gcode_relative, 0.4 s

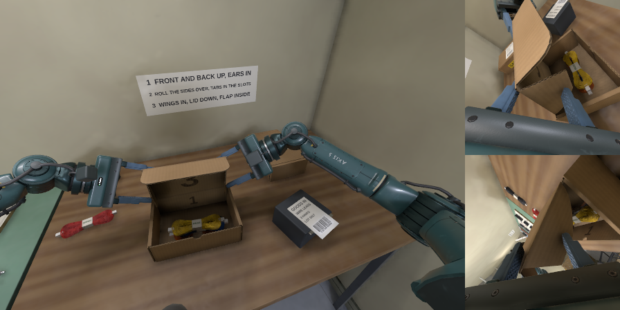R 512 -104 174, 13 86 -49, -61 -32 -73, 66. L 512 93 175, 14 -86 -49, -60 32 -74, 67. Base. Camera 113 -22 536, 77 -20 -60, -25 -97 0

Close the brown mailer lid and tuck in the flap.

T1 G91 G1 X-38.8 Y-0.6 Z-27.0 A-0.5 B-23.2 C0.5 S78.5
T2 G91 G1 X-38.6 Y1.3 Z-28.2 A0.1 B-23.1 C0.0 S79.1
